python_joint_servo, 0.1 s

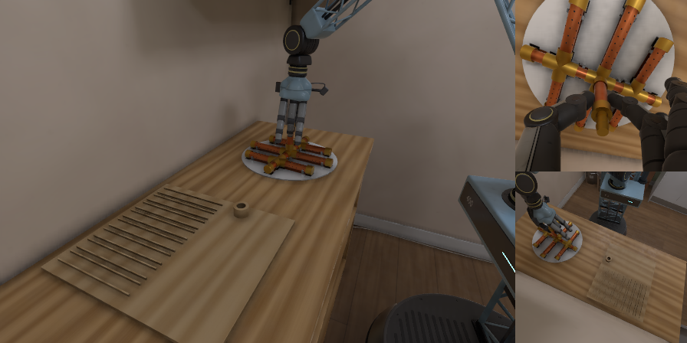R joints 27 27 0 101 4 51 -125, 654 -294 109, 4 3 -100, -9 100 3, 16, tips 0 -21 175, 30 99 175, 0 18 177, -30 99 175. Torso joints 326. Base. Camera 498 631 437, 25 -85 -47, -96 -29 1
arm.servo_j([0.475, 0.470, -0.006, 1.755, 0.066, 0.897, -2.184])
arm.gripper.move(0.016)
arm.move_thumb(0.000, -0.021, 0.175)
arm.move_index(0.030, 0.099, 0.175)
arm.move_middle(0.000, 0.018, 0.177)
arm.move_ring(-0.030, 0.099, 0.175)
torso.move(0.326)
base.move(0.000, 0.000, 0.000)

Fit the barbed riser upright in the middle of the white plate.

arm.servo_j([0.476, 0.474, -0.005, 1.758, 0.067, 0.889, -2.185])
arm.gripper.move(0.001)
arm.move_thumb(0.000, -0.007, 0.170)
arm.move_middle(0.000, -0.001, 0.170)
